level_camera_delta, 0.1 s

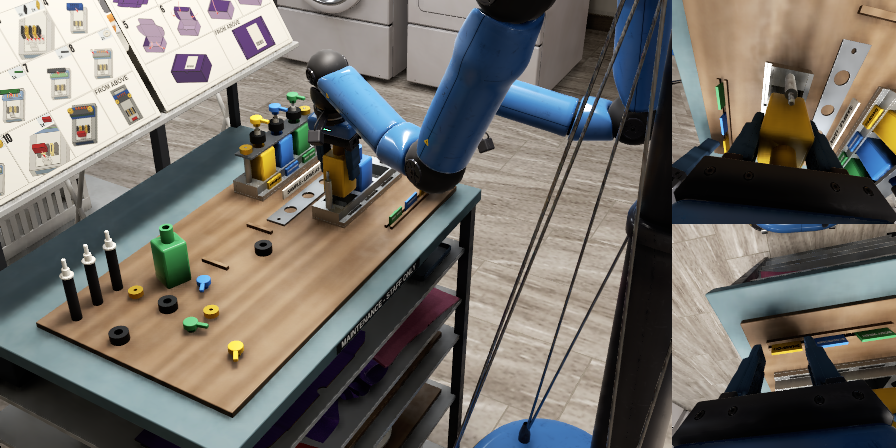R 177 885 1565, -21 97 12, -51 0 -86, 54. L -16 831 1511, 8 99 12, -85 0 53, 53. Base. Camera 941, -2 54 84, 100 3 0

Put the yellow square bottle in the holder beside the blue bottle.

R500500500 L500507499500500500492 B500500500
